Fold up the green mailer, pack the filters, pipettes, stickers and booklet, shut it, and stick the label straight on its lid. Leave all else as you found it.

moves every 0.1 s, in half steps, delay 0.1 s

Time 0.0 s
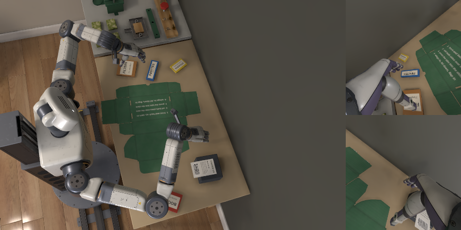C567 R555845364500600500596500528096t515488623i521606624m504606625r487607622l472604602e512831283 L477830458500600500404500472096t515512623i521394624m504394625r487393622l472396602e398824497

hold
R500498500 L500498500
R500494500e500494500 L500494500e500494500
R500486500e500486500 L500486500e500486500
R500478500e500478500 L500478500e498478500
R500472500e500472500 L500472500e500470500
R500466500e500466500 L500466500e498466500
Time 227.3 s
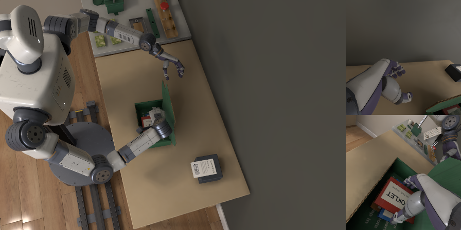C567 R507863389500600501480499598096t515490624i521603625m503603626r488603622l472603603e450818317 L532842446520564426403500474056t515489624i521418625m504418625r487417622l473415609e421809504

Ri500499500
R500492494500502500500
R499476484498504500500
R497476472496508500500
R495492462494510498500
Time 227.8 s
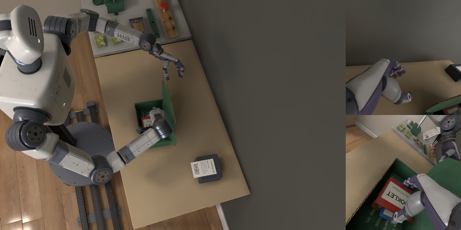C567 R507861388500600501482499598096t515490624i521599626m504603626r488604622l473603603e450818316 L532842446520564426403500474056t515489624i521418625m504418625r487417622l473415609e421809504

R495510466494508500500
R497518482
R500522496
R500524500
R498526498m499500500
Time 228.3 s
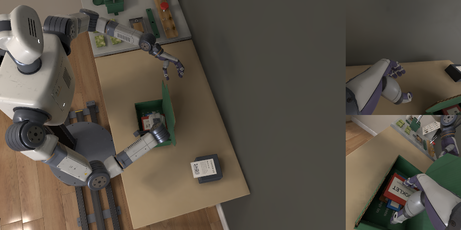C567 R506861381500600498487502599096t515490624i521599626m505603625r488604622l473603603e448818311 L532841446520564426403500474056t515489624i521418625m504418625r487417622l473415609e421809504

R498524498i500506498m499500501
hold
Ri500507498 L504502502
Ri500507498
Ri500506498m499500502 L502502496
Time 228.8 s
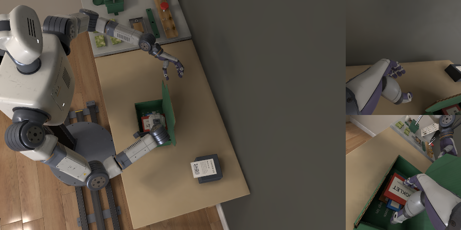C567 R506862382501600501487499599096t515490624i521601626m505604624r488604622l473603603e447819311 L531841446520564426403500474056t515489624i521418625m504418625r487417622l473415609e421809504

Ri500501499 L497504470500496500500
Ri500498501m499500503 L492506444500494500500
L482504443
Ri500498501m498500503 L473502461500496500500
L469504479
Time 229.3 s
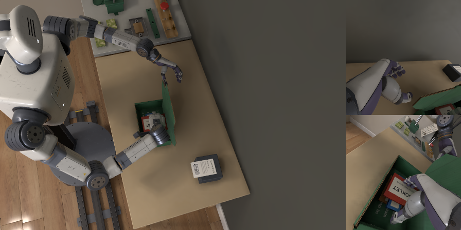C567 R506862382501600501487499599096t515490624i521604625m505603625r488604622l473603603e447819311 L529842437522564427404500471056t515489624i521418625m504418625r487417622l473415609e419816498

L468504487
L470504489
L474502487
Rm498501502 L475502481t501502500
L475504477
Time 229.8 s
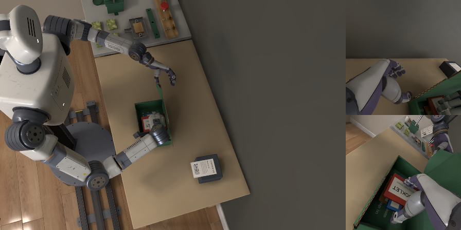C567 R506862382501600502487498599096t515490624i521603625m504603625r488604622l473603603e447819311 L521842433523564427405501470054t514487624i521418625m504418625r487417622l473415609e411819496

L475504471
L481504473498502502500t502504501
Rm498501501 L508502504498510502500
L533500541500518500500t503506501
R500522500490502502500m498501501 L514498567502522500500t503506500
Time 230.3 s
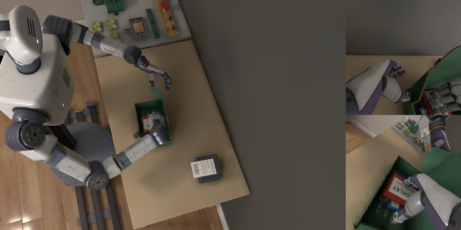C567 R506862381501600502486498599096t515490624i521603625m504604626r488604622l473603603e447819311 L516842429521564426404500473053t514486625i521418625m504418625r487417622l473415609e408819495

L474500563504526500500
L441500538510530494500t499500500
R500522498 L427502515518532489500t498498500
L426504499522534487500t498497500
L430506493524536487500
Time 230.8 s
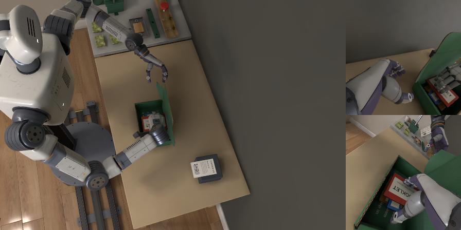C567 R506862382501600501487499599096t515490624i521603625m504604625r488604622l473603603e447819311 L507842441506570429400506497058t516490625i521418625m504418625r487417622l473415609e412794517

L430506491524536487500
Rm498500502 L430506491524536487500
L430506491524536487500
L434506494522534489500
L458504494514522493500
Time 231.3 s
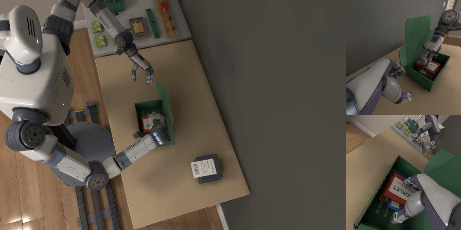C567 R506862382501600502487499599096t515490624i521603625m504604625r488604622l473603603e447819311 L487844439496584446406515531056t515489625i521418625m504418625r487417622l473415609e414773525

hold
L502502500
L504502502500500502500
Rm497499501
hold
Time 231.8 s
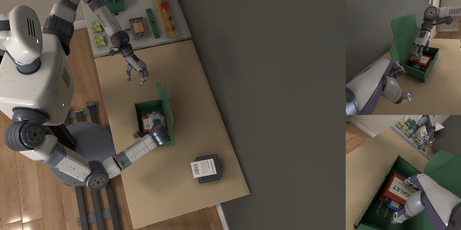C567 R506862382501600502487499599096t515490624i521603625m504604625r488604622l473603603e447819311 L482844439494587452410516541056t515489625i521418625m504418625r487417622l473415609e415768526

hold
hold
L508504502
hold
hold
hold
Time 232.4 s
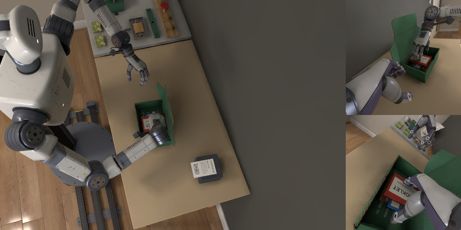C567 R506862382501600501487499599096t515490624i521603625m504604625r488604622l473603603e447819311 L482844439494587452410516541056t515489625i521418625m504418625r487417622l473415609e415768526

R498488500 L507504480510514496500
R496454500 L510502458520528491500
R492428496496510504500m500499501 L512498446524536487500
R487426482502520506500m502500499 L508500446526536487500
R485448459508530510500 L506500444526536487500
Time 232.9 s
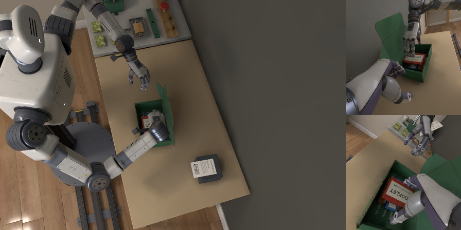C567 R505852381499600499492501600096t515490624i521603625m502603626r488604622l473603603e448818309 L484845432491594466421515560056t515489625i521418625m504418625r487417622l473415609e416780523

R492474442511538514500 L506500444524536487500
R496488434511544518500 L508500446524536487500
R498492434511544518500 L508502444524534489500
R498492436513544516500 L512504438524534489500
R500492438513544516500 L521504431522534489500
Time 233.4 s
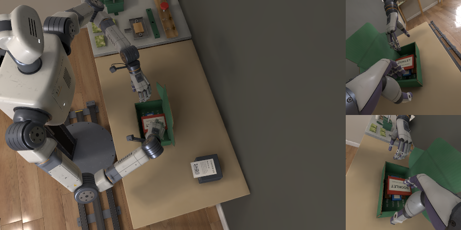C567 R502845366487598512528492596096t515490624i521603625m504603625r488604622l473603603e438820298 L486845418496599490446506584056t515489625i521418625m504418625r487417622l473415609e427798512

R508492438511544516500 L535506421516530493500
R516494443511544516500 L547510416510526498500
R522496447513542516500 L553512412504522500500
R526498449513542516500 L555514416502518500500
R528498449511544516500 L548526434502512500500
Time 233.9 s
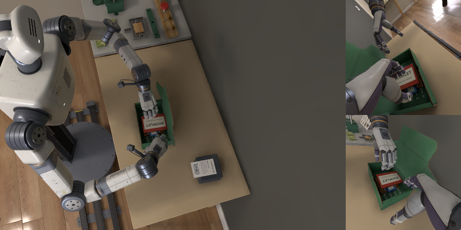C567 R505843351481593530564488576096t515490624i521603625m504603625r488604622l473603603e427821291 L496848397499600502468498595056t515489625i521418625m504418625r487417622l473415609e447812491

R528498449511544516500 L542540453500508500500
R532496453511544516500 L531550479
R538496459513544516500 L522552497
R555496474511542514500 L510544502500500500500
R568496490509538514500 L502532502
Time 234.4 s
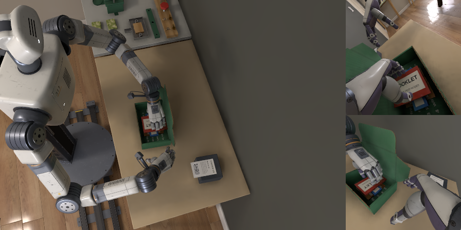C567 R514842340483586548590493543096t515490624i521603625m504603625r488604622l473603603e423822289 L505859389499600503473497596056t515489625i521418625m504418625r487417622l473415609e454815478

R580496513510534512500 L500524500
R573500533508530510500 L502522502
R532506551504518506500e520514545 L500522504i500499500
R490510560 Lm499498501
R480508541500502500500
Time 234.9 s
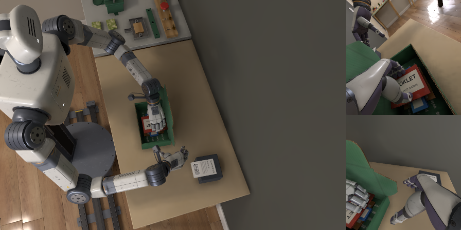C567 R528842347488581557598500520096t515490624i521603625m504603625r488604622l473603603e433822298 L505862388500600501474499596056t515490625i521419625m504419625r487417622l473415609e453816477

R493504514 Li500498501m499497501
Lt500498499i500498501
Li500497501
Lm500497501
Lm500497501
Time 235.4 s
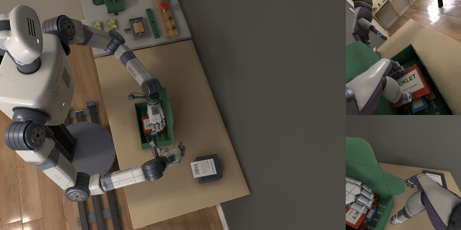C567 R526842351489581557598500519096t515490624i521603625m504603625r488604622l473603603e430825300 L505862388500600501474499596056t515490624i521419625m504419625r487417622l473415609e453817477

Lm500497501
R506502498 Lt500498500
R506504498 Li500497500
Lt500497501
Lm500497501
Li500496500
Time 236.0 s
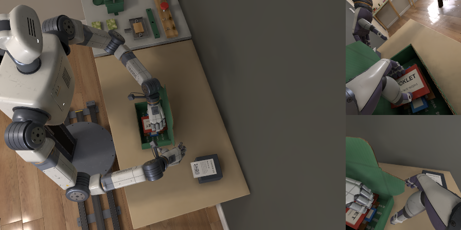C567 R526842350489581557598499519096t515490624i521603625m504603625r488604622l473603603e431825300 L505862388500600500474499596056t515489624i521418625m504418625r487417622l473415609e453817477

Lm500496501
R496502498t500514501i500489500m500488500r500489500l500491504
R480502495
R468502493498500500500i500490499m500489500r500489500l500493504
R466504493496500500500t500502500i500501500m500499500l500495502
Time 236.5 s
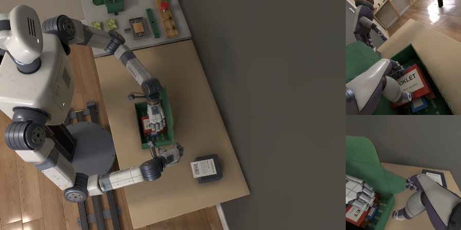C567 R523842350489581557598499519075t515503625i521592625m504593625r488594622l473595607e429825299 L505862389500600501474499596056t515488625i521418625m504418625r487417622l473415609e453817477

R470504497494500500500t500501499i500499500m500498500 Lm499497502
R472506501494500500500t500503500i500496500r500495500l500494502
R472506505492500500500t500508500i500492500m500497500
R470504509488498500500t500510500i500491501 Li500497501
R467504515482498497500t500497500i501496501m501500500r500503500l499506498
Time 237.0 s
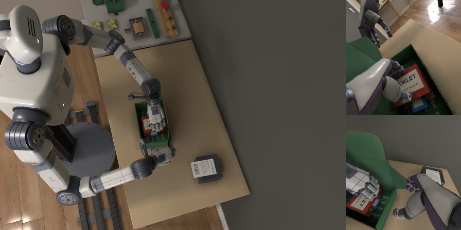C567 R515843350491585552598499519067t516509625i520592625m504589625r488586622l473585610e421827297 L505862388500600501474499596056t515489625i521418625m504418625r487417622l473415609e453817477

R465504523474498495500 L500522504504500502500
R469502533468500495500i501498500 Lm499496501
R474500543466500495500i501497500 Lt499498499
R486508542466502497500
R495524532466506499500i501497500m499500500 Lm499495501
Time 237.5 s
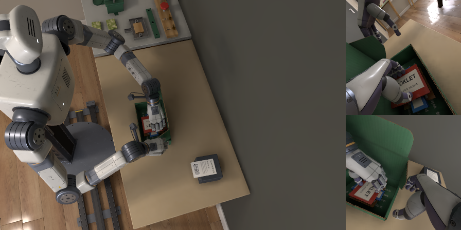C567 R507843356495596529598500519070t515504625i521590625m505589625r488590622l473589609e419828298 L505862388500600500474500597056t515489624i521418626m504418625r487417622l473415609e453817477

R501538520472508501500
R504544510482506501500
R506546504490504502500 Li500497499
R504544502i501500500
R504538502i501501500 Lt499499501
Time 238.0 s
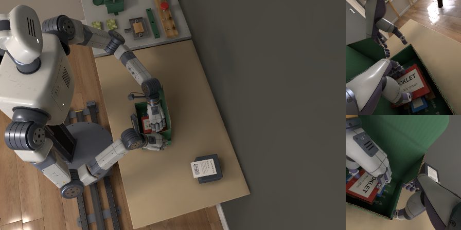C567 R506853359496599511599503513069t515504625i521587625m504589625r488590622l473589609e421830304 L505862388500600500474500597056t515488624i521417625m504417625r487417622l473415609e453817477

R502534502 L500520504
R502530500 Lm500497502
R500530498i500503501 Li501499501
Rt499500500i500504501 Li501500501
Rt499501500
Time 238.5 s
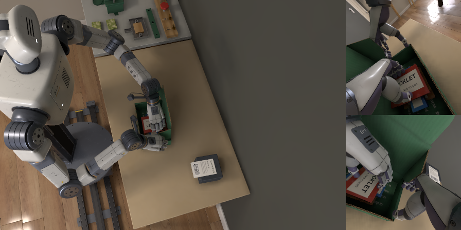C567 R507855360498599512599501513069t515504625i521586625m504589625r488590622l473589609e419830304 L505862388500600501474499596057t515488625i521415625m504417625r487417622l473415609e453817477

Ri500506500 Li500501500
Li500502500
Ri500507500 L500516504t500501500
Ri501507500 L492484502m501497502
Ri501508500 L482450503i500503500
L469430517496490504500i500501500m501501500
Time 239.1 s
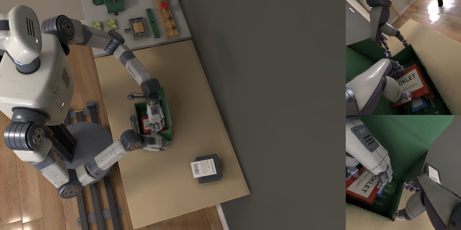C567 R507855360498599513599500513069t515504624i521586626m504589625r488590622l473590609e419830304 L504861389500600502474498596057t514488625i521417626m504415626r487417622l473415609e453816478

Rt500502500i501510499 L457438536490480508500m500503499
R500530500i501511499 L448462558484470511500
L445480572477464515500m499502499
Ri501511499 L445492580475460515500
Rt499502500i500512499 L451494578475460515500
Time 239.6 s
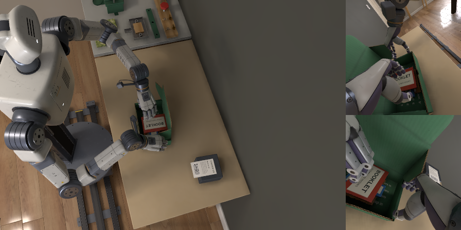C567 R507855360498599513599501513069t515504624i521586625m504589625r488590622l473590609e419830304 L492847399494599490455506589056t514488625i521418626m504417626r487417622l473415609e441813494

L463496577477460515500e399450576
Ri501513499 L475496575477460515500
L487498572475460515500
L497500570475460515500
Ri501510499 L503500570477460515500
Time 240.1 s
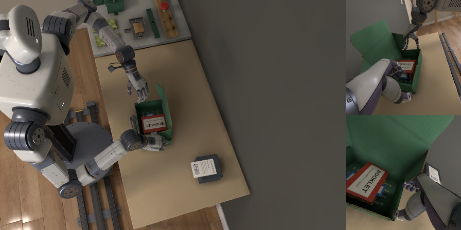C567 R506855360498599513599501513070t515504624i521590625m504589625r488590622l473590609e419830304 L481845418490593465425515564056t514488625i521418626m504418626r487417622l473415609e417799513

L504500568478460513500
Ri500503500 L506500568478460513500
Ri500502500 L510500566478462513500
Ri500501501 L528500561478462513500
Rt500503501i500499501 L548498552480464513500e484498499
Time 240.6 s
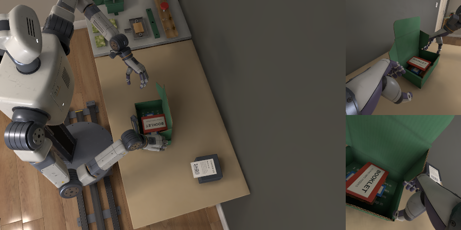C567 R507855360497599512599501513074t515504624i521596625m504589625r488590622l473590609e419830304 L482843435495582443406515530056t514488625i521418626m504418626r487417622l473415609e405781523

Ri500498501 L577496541482468513500e500530490
Rt500502501i500498500 L599494532484472511500
Rt500501500i500496500 L611494526484472509500
Ri500496500 L611494522486474509500
Ri500499500 L611492520486474507500
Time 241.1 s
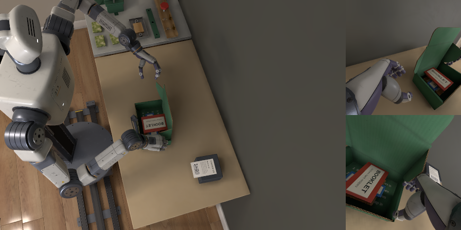C567 R507855360497599512599501513074t515502624i521594625m504589625r488590622l473590609e419830304 L502841445506571430400507500056t514488625i521418626m504418626r487417622l473415609e407788520

Rt501508501i500496501m500498500 L608492514486476507500
Rt501513501i499493501m500497500 L583494483490480506500
L554494448496484504500
L516496433498488504500
Rt501512500i500493501 L488496434
